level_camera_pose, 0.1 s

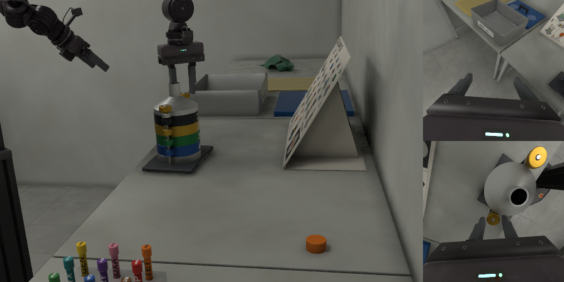R -88 267 1312, 0 100 0, -93 0 -36, 37. L -363 227 1568, 59 70 40, 56 0 -83, 95. Base. Camera 438, -2 30 95, 100 5 0
R478567578500600500407500464037 L409557642559570540556500417095 B500500500

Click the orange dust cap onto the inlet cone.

R478566578500600500407500463037
